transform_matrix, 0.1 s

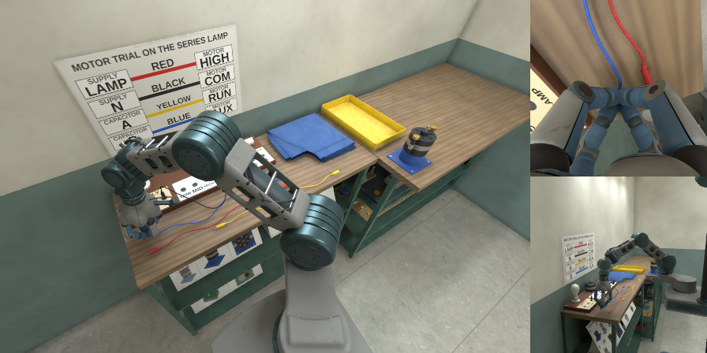R 529 282 48, -2 12 -99, -46 88 12, 3, tips 0 -8 156, 9 0 155, 0 14 157, -13 0 157. Base. Camera 11 129 748, 60 -29 -74, -44 -90 0
matrix: -0.888 -0.459 -0.016 0.529 -0.457 0.881 0.122 0.282 -0.042 0.115 -0.992 0.048; gripper: 0.003; thumb: 0.000 -0.008 0.156; index: 0.009 0.000 0.155; middle: 0.000 0.014 0.157; ring: -0.013 0.000 0.157
base: 0.000 0.000 0.000

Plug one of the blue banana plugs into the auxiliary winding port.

matrix: -1.000 -0.011 -0.019 0.532 -0.013 0.992 0.125 0.265 0.017 0.125 -0.992 0.061; gripper: 0.000; thumb: 0.000 0.005 0.148; index: -0.010 0.000 0.143; middle: 0.000 -0.010 0.143; ring: 0.011 0.000 0.142
